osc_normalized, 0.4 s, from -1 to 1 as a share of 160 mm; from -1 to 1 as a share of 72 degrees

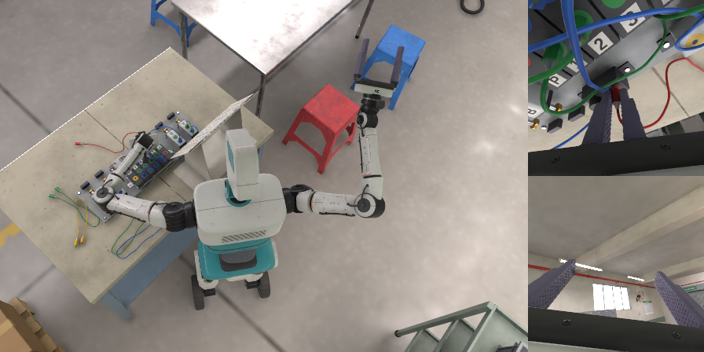R 376 -538 862, 74 -25 63, -13 -96 -24, 128. L 584 361 70, 53 11 -84, -13 99 5, 14. Base. Camera -562 187 1995, 41 -18 -90, -19 -98 10

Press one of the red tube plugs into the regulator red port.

[0.004, 0.002, 0.002, 0.000, 0.000, 0.000, -1.00, -0.018, 0.012, -0.013, -0.043, -0.078, 0.000, 1.00, 0.000, 0.000, 0.000]
